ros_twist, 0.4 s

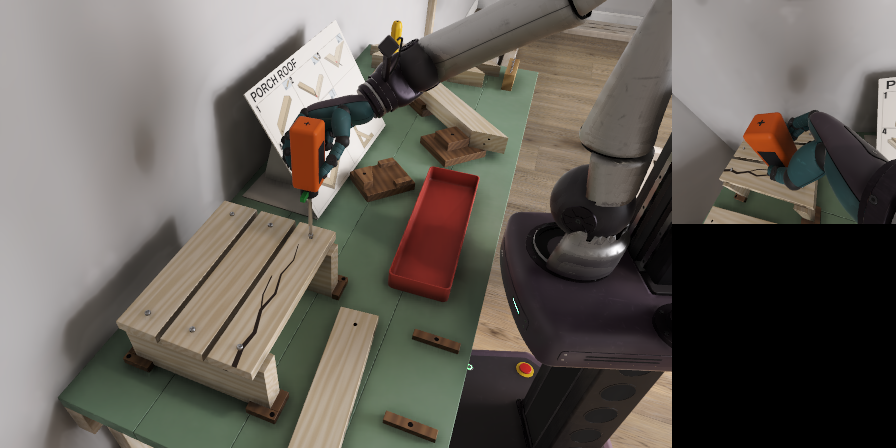R 492 -20 275, 29 77 -57, 94 -34 1, 36, tips 18 19 125, 25 69 125, 7 70 124, -10 43 56, -22 41 51. Base. Camera 420 599 721, 3 -74 -67, -100 -5 0

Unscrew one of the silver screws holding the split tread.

twist: {linear: {x: 0.005, y: 0.011, z: 0.047}, angular: {x: 0.00, y: 0.00, z: 0.00}}
gripper: {position: 0.021}
thumb: {thumb_x: 0.000, thumb_y: 0.000, thumb_z: 0.000}
index: {index_x: 0.000, index_y: 0.000, index_z: 0.000}
middle: {middle_x: 0.000, middle_y: 0.000, middle_z: 0.000}
ring: {ring_x: 0.000, ring_y: 0.000, ring_z: 0.000}
little: {little_x: 0.000, little_y: 0.000, little_z: 0.000}
cmd_vel: {linear: {x: 0.000, y: 0.000}, angular: {z: 0.000}}
